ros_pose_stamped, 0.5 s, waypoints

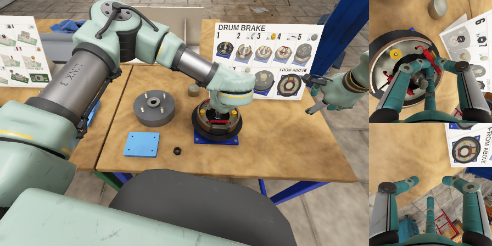R 552 -326 165, 41 -9 -91, 66 -65 36, 56, tips 0 -36 146, 31 18 147, -31 18 147. L 540 -12 107, 56 10 -82, 81 15 57, 6, tips 0 18 147, 6 -5 146, -5 -5 147. Base. Head 13 54. Camera 98 14 564, 57 13 -81, 22 -97 0
right_pose: {position: {x: 0.5520, y: -0.3260, z: 0.1646}, orientation: {x: 0.893, y: 0.396, z: 0.173, w: 0.125}}
right_gripper: {position: 0.0556}
right_thumb: {thumb_x: 0.0000, thumb_y: -0.0357, thumb_z: 0.1465}
right_index: {index_x: 0.0309, index_y: 0.0181, index_z: 0.1466}
right_middle: {middle_x: -0.0309, middle_y: 0.0180, middle_z: 0.1467}
left_pose: {position: {x: 0.5397, y: -0.0123, z: 0.1074}, orientation: {x: 0.611, y: 0.732, z: 0.228, w: 0.194}}
left_gripper: {position: 0.0060}
left_thumb: {thumb_x: 0.0000, thumb_y: 0.0180, thumb_z: 0.1468}
left_index: {index_x: 0.0062, index_y: -0.0047, index_z: 0.1459}
left_middle: {middle_x: -0.0055, middle_y: -0.0047, middle_z: 0.1465}
base: {forward: 0.0000, left: 0.0000, turn_left: 0.000}
head: {pan: 0.224, tilt: 0.939}

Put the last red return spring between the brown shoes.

right_pose: {position: {x: 0.5519, y: -0.3261, z: 0.1647}, orientation: {x: 0.893, y: 0.396, z: 0.173, w: 0.126}}
right_gripper: {position: 0.0552}
right_thumb: {thumb_x: 0.0000, thumb_y: -0.0358, thumb_z: 0.1464}
right_index: {index_x: 0.0310, index_y: 0.0183, index_z: 0.1466}
right_middle: {middle_x: -0.0310, middle_y: 0.0182, middle_z: 0.1467}
left_pose: {position: {x: 0.5402, y: -0.0140, z: 0.0995}, orientation: {x: 0.602, y: 0.720, z: 0.265, w: 0.221}}
left_gripper: {position: 0.0000}
left_thumb: {thumb_x: 0.0000, thumb_y: 0.0074, thumb_z: 0.1422}
left_index: {index_x: -0.0040, index_y: 0.0020, index_z: 0.1392}
left_middle: {middle_x: 0.0054, middle_y: 0.0030, middle_z: 0.1393}
